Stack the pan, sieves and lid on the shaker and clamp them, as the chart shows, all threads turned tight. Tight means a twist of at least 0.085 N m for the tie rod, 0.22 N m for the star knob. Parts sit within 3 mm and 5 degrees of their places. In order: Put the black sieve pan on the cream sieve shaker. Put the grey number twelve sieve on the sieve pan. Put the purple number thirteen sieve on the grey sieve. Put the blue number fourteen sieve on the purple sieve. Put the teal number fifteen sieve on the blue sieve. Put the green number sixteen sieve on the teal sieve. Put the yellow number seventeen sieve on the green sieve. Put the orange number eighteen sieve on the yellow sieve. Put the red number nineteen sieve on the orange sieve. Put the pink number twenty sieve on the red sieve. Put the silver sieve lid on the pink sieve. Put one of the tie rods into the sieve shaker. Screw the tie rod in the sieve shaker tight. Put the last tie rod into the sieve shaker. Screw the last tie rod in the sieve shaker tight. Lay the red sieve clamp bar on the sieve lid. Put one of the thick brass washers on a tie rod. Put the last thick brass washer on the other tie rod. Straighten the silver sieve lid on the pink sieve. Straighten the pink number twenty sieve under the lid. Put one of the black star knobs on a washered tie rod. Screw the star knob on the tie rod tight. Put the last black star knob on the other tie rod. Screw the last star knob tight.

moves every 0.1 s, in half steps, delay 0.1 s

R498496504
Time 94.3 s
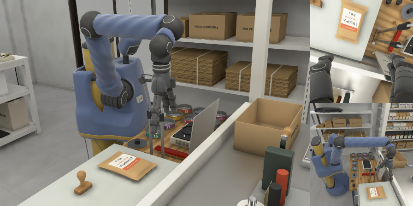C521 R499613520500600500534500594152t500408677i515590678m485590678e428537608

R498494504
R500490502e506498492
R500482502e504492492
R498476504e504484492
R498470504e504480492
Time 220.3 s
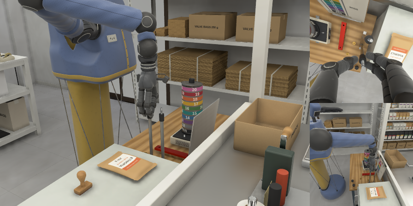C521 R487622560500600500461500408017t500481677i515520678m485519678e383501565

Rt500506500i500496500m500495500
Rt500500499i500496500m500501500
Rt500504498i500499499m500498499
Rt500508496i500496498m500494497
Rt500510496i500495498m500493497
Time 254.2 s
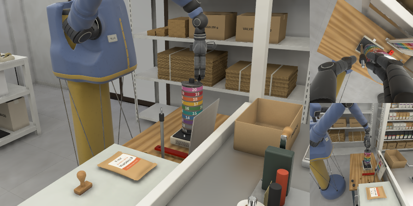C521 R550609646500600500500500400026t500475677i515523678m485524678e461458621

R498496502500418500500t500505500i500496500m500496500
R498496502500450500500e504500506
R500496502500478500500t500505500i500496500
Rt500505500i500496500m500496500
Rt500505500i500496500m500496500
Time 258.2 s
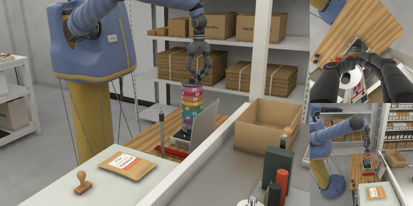C521 R549610645500600500600500497002t500487675i515505675m485518677e461498588

R504494504500564498500i500499499m500475489e500506498
R502494500500534500500t500525487m500472488e498492502
R502494500500514500500
hold
Ri500501500m500471486
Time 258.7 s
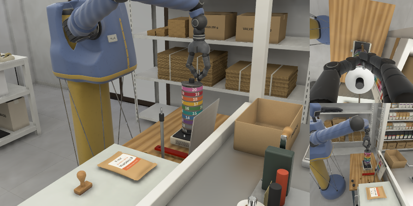C521 R549610646500600500587500451000t500488675i515502673m485519678e461498588

hold
Rt500519491m500477491
Rt500506497m500492497
Rt500499500m500501500
Rt500498500i500503500m500502500
Rt500498500i500505500m500503500
Rt500497500i500506501m500504500
Rt500489500i500521504m500509500
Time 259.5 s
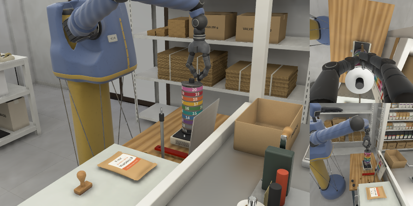C521 R549610646500600500587500450006t500484676i515502672m485522678e461498588

Rt500487500i500527505m500506500
Rt500491501i500530506m500501500
Rt500497501
Ri500502501
Ri500494500
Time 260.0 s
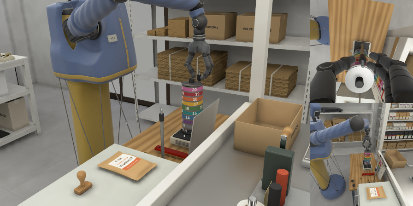C521 R549609645500600500587500450035t500472677i515533679m485526678e460498588

hold
hold
hold
R500480502t500497500i500502500m500503500e494474510
R498458502e486442522
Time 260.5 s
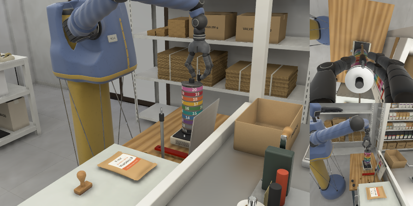C521 R549609645500600500587500450031t500473677i515526678m485526678e461498588

R494436496500494500500m500502500e474414532
R490428486500484500500t500501500i500499500m500499500e464420526
R480442466500468500500t500505499i500496499m500496499e456452504
R470472448500454500500t500503500i500498500m500497500e450480484
R464494434500444500500t500505499i500495499m500496499e448492476
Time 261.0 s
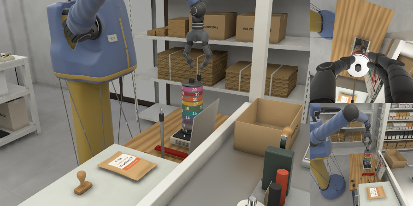C521 R546595640500600500594500467031t500473676i515526678m485526678e452480594

R462504428500436502500t500499500i500500501m500500501e446496474
R460508428500434502500t500499500i500501500e448500474
R458506428500434500500e446500474
R458506428500434500500i500501500e446500476
R458508428500434500500e450502478
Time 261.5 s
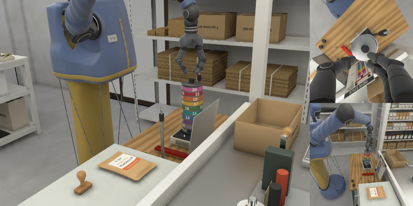C521 R535597619500600500597500526030t500473676i515526678m485526679e437478587

R460508428498436500500e452502480
R460508428498436500500e454502484
R460508428500434502500e452520472
R458506428500434502500e452534464
R458510426498434500500e454526472
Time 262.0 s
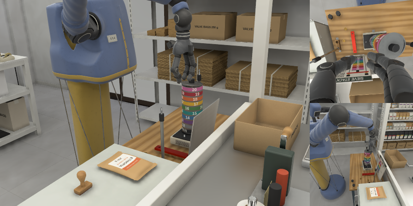C521 R524599598500600501564499577030t500473676i515526678m485526679e422479581

R460510428498434500500e456510484
R460506430498434500500e460510486
R460506430500434500500e458532474
R458508428500434500500e458534474
R458510426498436500500
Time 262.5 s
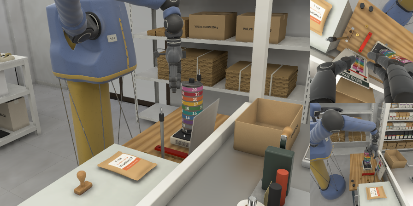C521 R513602578500600501507499600030t500473676i515526678m485526679e409485574

R460506426498436500500
R460506430498434502500e466530482
R462506432498436500500e468532482
R464508438500442500500e474520488
R472502452500456500500
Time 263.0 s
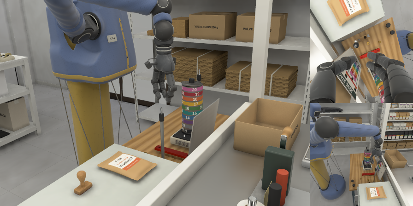C521 R502606557500600501449500586030t500473676i515526678m485526679e397491570

R482502472498472500500
R492498488498486500500
hold
hold
R500498504
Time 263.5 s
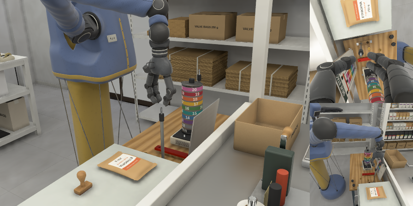C521 R499606551500600501434500575030t500473676i515526678m485526679e394491569

R500500504e506514500
R502514500
R504532498
R504548498e510550478
R500560502e506562474
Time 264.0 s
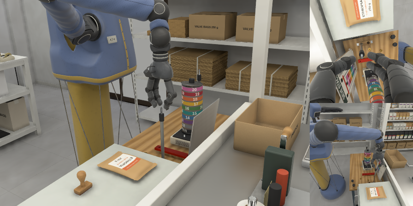C521 R500612550500600500434500575030t500473676i515526678m485526679e395494569

R498552502498500500500
R500530504
R500512506
hold
hold
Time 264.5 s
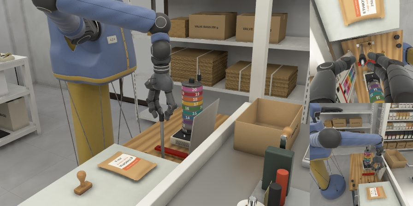C521 R500622550500600500434500575030t500473676i515526678m485526679e396503565

Rt500503501i500495500m500495500
Rt500504501m500494500
Rt500505500i500495500m500494499
Rt500506500i500495500m500494500
Rt500506500i500495500m500494500
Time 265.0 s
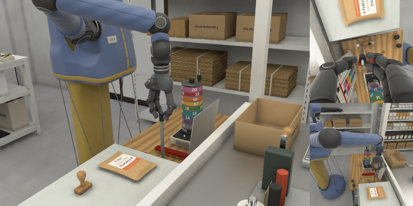C521 R500622550500600500434500575021t500477677i515521678m485520678e396503565

Rt500506500i500495500m500495500
Rt500506500i500494500m500494500
Rt500501500i500499500m500494500
Rt500502499i500498499m500499499
Rt500506497i500495498m500497498
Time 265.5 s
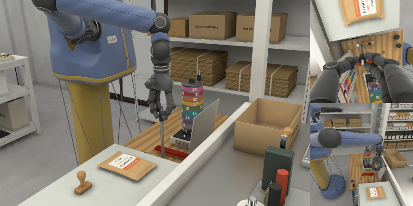C521 R500622550500600500434500575011t500482678i515517679m485513679e396503565

Rt500511496i500492497m500495497
hold
hold
Ri500492497
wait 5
R498494504
hold
hold
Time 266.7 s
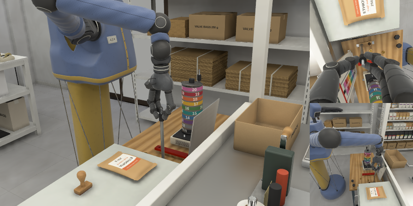C521 R499622550500600500434500575008t500484677i515517678m485513678e396503565

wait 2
R500494502
R500484502
R500470504
R500454504
R500446504i500491497m500494498
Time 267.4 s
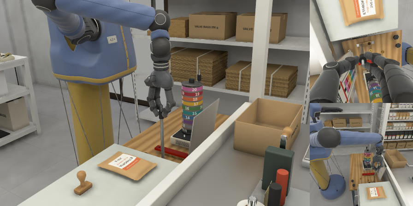C521 R500618550500600500434500575008t500484677i515517678m485513678e395502566

R500450508t500510496m500493498
R506460516t500511495i500489496m500492497e508482508
R512472532t500512495e516484508
R520482550e522490506
R528484568e528492506
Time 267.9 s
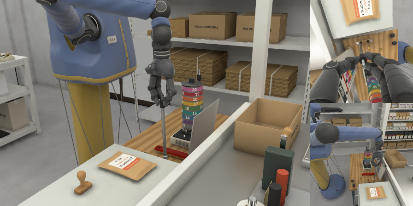C521 R501608555500600500434500575008t500485676i515516678m485513678e395497568

R536484582e536488508
R538484592e540488508
R540484596500498500500e544488510
R540484596e546488512
R540484594e548488514
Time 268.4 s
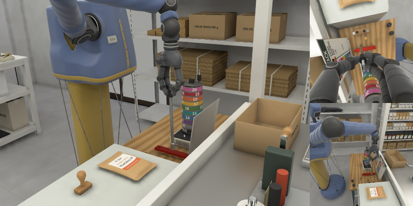C521 R512605578500600499433501575008t500485676i515516678m485513678e405492571

R538486592e548490514
R536486584502498500500e546492514
R532488572e542494512
R526492560e536496510
R522496550e530500508
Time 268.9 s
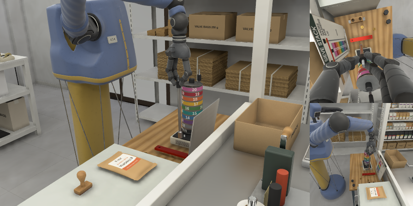C521 R521602599499600499433500574008t500485676i515516678m485513678e418488576

R520498544e528502508
R518500538e526502506
R518498536e524502506
R516498532e520502504
R512498526
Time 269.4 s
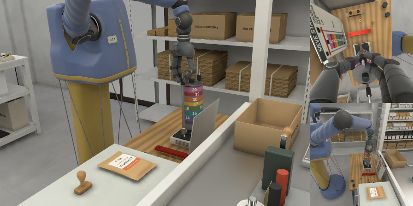C521 R527603610499600500433500574008t500485676i515516678m485513678e426487579

R506496514
hold
R498496502
hold
hold
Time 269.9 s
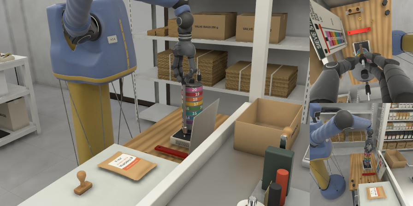C521 R528603612500600500433500574008t500485676i515516678m485513678e429486579

R500498504
hold
R498500504
R496500504
R496502504
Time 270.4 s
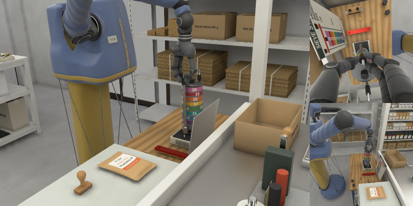C521 R528604612500600500433500574008t500485676i515516678m485513678e429487579

R496502504
R496500504
R496500504
hold
hold
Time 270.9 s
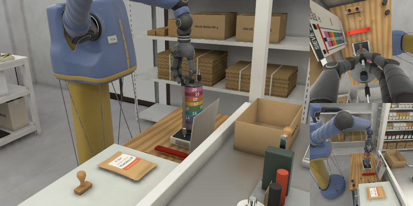C521 R527605612500600500433500574008t500485676i515516678m485513678e428487579

hold
hold
hold
hold
hold
hold
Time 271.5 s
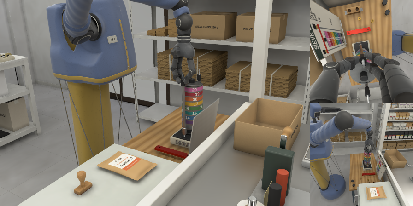C521 R527605612500600500433500574008t500485676i515516678m485513678e428488579

hold
R500498502
hold
R500498502t500511495i500488495
R500498502
R498498502
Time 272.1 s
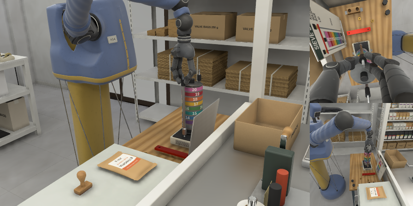C521 R527605612500600500433500574007t500485676i515516678m485513678e428488578

R498500502
hold
R500500504
R500500504
R500502504
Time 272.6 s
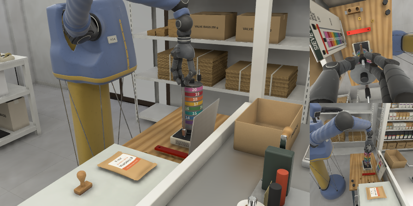C521 R527606612500600500433500574007t500485676i515516678m485513678e429488578

R500502504
R498502502
R498502492
R498502484500492500500
R500502488500460500500e494498500
R500502498500424500500e500488508
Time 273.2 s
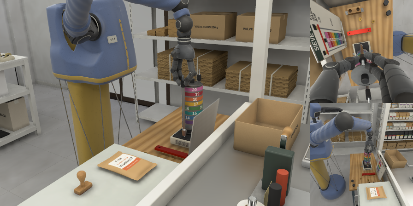C521 R527607610500600500431500572007t500485676i515516678m485512677e428489578

R500500504500406500500
R500500506500402500500e502484508
R500502506500400500500
R498502506500400500500e504484512
R498498504500402500500
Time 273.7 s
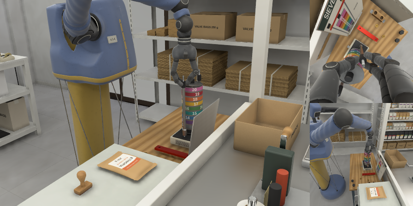C521 R527607610500600500400500499007t500485676i515516678m485512677e428484581

R498494504500404500500e500480512
R498494506500404500500
R498496506502402500500e504480514
R498496504502404500500
R498496504500404500500
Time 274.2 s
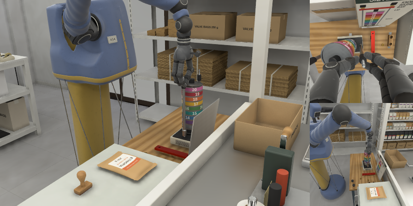C521 R527607610500600500441500419007t500485676i515516678m485512678e429478585

R496496504500404500500e504480516
R496494504500404500500
R498494504500428500500
R498496502500468500500
hold
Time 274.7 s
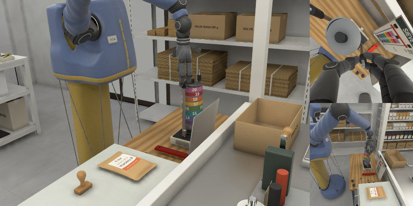C521 R526607610500600500520500402007t500485676i515516678m485512678e429472589

hold
R500496504
R504498510
R506500514e512518492
R506502514e510528484
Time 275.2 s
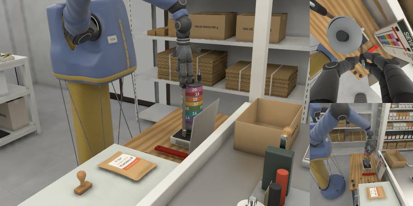C521 R527607611500600500523500403007t500485676i515516678m485512678e429472589

R504504510500506500500e508532482
R502502506500540500500
R504498502500578500500i500492497
R504498502498596500500
R504498502498598500500e502524484
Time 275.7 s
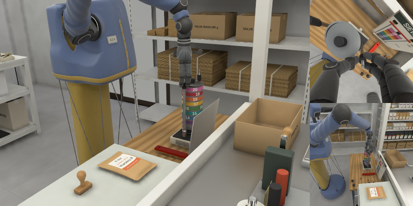C521 R527609612500600500494500400007t500484676i515515677m485512677e430479585

R504498502498598500500
R504498500498600500500
R504498500498600498500e498526484
R502498500498600498500
R500498500500598500500e500524486
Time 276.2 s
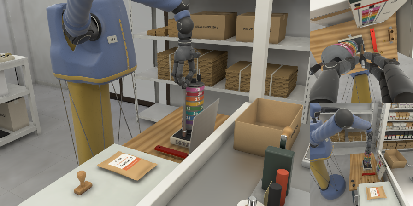C521 R528609612500600500417500445007t500485676i515515678m485513678e430485581

R500498500500596500500
R500498500498592500500
R498498500498588500500e498506496
R498498500498592500500
R498498502498596500500e498514492
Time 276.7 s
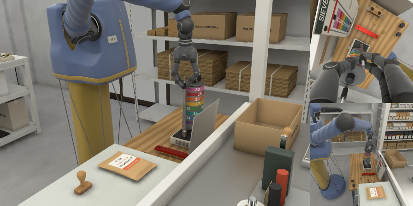C521 R529609611500600500404500529007t500485676i515515678m485512678e430489578

R498498502498598500500
R496498502498598500500e498522488
R498498502500596498500
R496498504500594500500e496520488
R496498504498594500500
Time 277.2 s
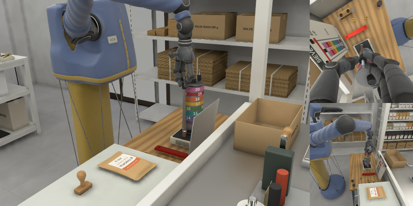C521 R528609611500600500465500594007t500485676i515515678m485512678e429494576

R498498506498594500500
R498498506498594500500e498520490
R498498506498594500500
R498498506500594500500e500518492
R498498506500594500500
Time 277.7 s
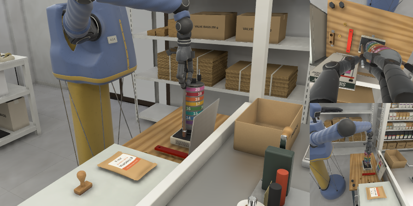C521 R527609611500600500551500586007t500484676i515515677m485512677e429498574

R498498506498594500500
R500498508498594500500e500518492
R500498508500590500500e500514494
R500498508500588500500e500508496
R502498506498588500500e502502500
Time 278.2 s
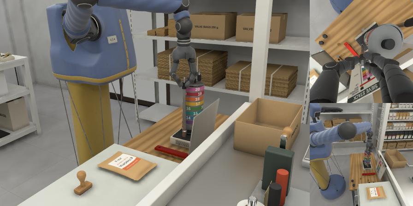C521 R527609611500600500599500516007t500484676i515515677m485512677e429502572

R502498506498590498500
R502498506498588498500e498512494
R502494506500562500500e500498500
R502490506500530500500e502488506
R502488504500512500500e500492504
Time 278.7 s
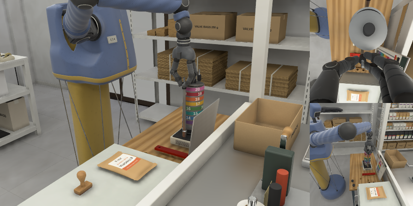C521 R527609612500600500582500443007t500484676i515515677m485512677e429502572

R502490504e498498500
hold
hold
R502494504t500506498i500496499m500496499e498494502
R502498504t500499500i500499500m500499500e498488504
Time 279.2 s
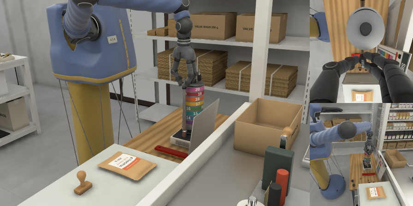C521 R527609612499600500579501439007t500484676i515515678m485512678e429501572

Rt500498500i500502500m500502500e498492502
Rt500497500i500503500m500503500
Rt500497500i500504500m500505500
R502498504500492500500t500493500i500508500m500510500e500496502
R500498504500462500500i500506500m500511500e498482508
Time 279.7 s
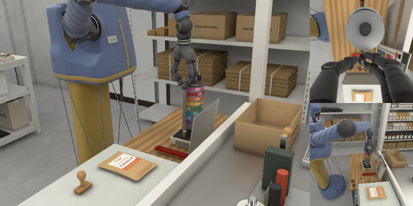C521 R527609612500600500579500439014t500480677i515518678m485515678e429498573

R498496504500432500500t500496500m500508500
R496496502500418500500t500499500m500503500e496484506
R498496500500412500500m500499500
R498496500500408500500m500499500e498486506
R500498502502406500500
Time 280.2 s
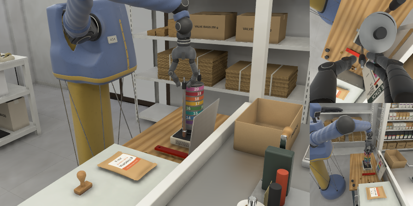C521 R527609611500600500600500494027t500475677i515523678m485524678e429493576

R500498504502406500500i500501501e500486508
R500498502500406500500
R500498502500408500500
R500498504500412500500i500504502
R500496502500412500500i500503501
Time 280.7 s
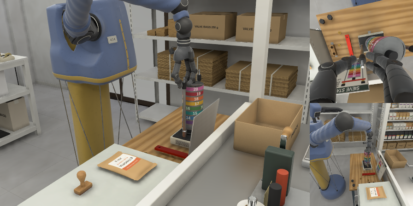C521 R527609611500600500568500573026t500475677i515522678m485524678e428489578

R500496502500406500500i500501500
R502498504500404500500
R502498504500402500500i500499499m500503501e508484512
R502496504500402500500m500504502
R502496506500402500500m500505502
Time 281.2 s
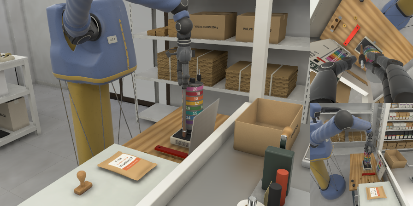C521 R527609611500600500487500599025t500475677i515524678m485520677e429485580

R502498506500402500500m500505502e508482514
R500498504500402500500
R502496506500402500500m500501500
R500498504500404500500m500499499e506482516
R500496504500404500500
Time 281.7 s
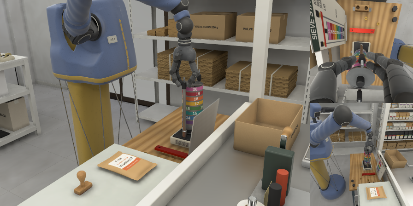C521 R528609611500600500413500549027t500475677i515523678m485525679e430480584

R498496506500402500500
R498496506500402500500m500499500e506480516
R498496504500402500500
R500496506500402500500e506478518
R498498506502402500500
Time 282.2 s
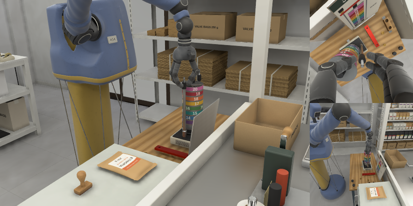C521 R528608612500600500408500460026t500475677i515523678m485523678e431473589

R498498506502404500500t500501500i500499500m500498500e506480518
R498496504500428500500t500504500i500495500m500495500e506490512
R498496506500460500500t500504500e504506498
R500498504500484500500t500503501i500495500m500495500
Rt500503501i500495500m500495500
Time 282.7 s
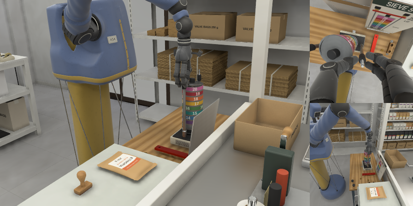C521 R528608612500600500457500410017t500481676i515520678m485520678e432469593

Rt500499500i500495500m500495500
Ri500495500m500495500
Ri500501500m500495500
Rt500506498i500497498m500497498
R500498506500512500500t500514495i500492496m500493496e500522482
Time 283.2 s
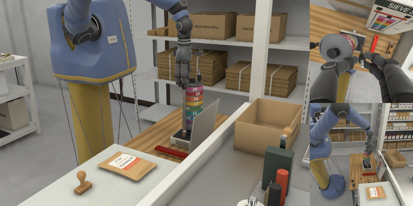C521 R528608612500600500459500409012t500481676i515516678m485514679e432469593

R500498504500548500500t500518493i500488495m500490495
R500498500498584500500t500513495i500490496m500491496
R500496500498598500500i500489496m500491496
R500496500498600500500t500516494i500487496m500489496
R500496500500600500500t500517492i500486494m500488495
